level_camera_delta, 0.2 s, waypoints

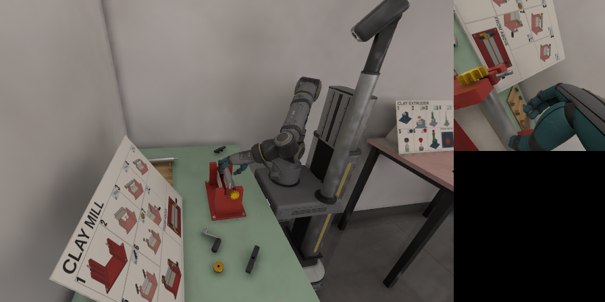R 28 412 603, -35 86 37, -93 -31 -17, 37, tips 13 15 104, 18 64 105, 3 64 106. Base. Camera 536, 2 48 88, 100 -5 0

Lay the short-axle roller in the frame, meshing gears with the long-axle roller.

R470477520492514505504t500497500i500502500m500502500 B500500500
